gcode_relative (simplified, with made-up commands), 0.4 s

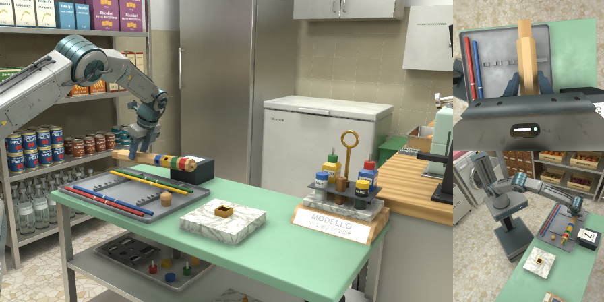R 567 416 107, -19 36 -91, 87 50 2, 38. Base. Camera 261 -908 482, 42 87 -26, 90 -43 2

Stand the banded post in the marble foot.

G91 G1 X-7.1 Y-78.9 Z34.8 A-12.5 B-7.2 C1.0 S27.5
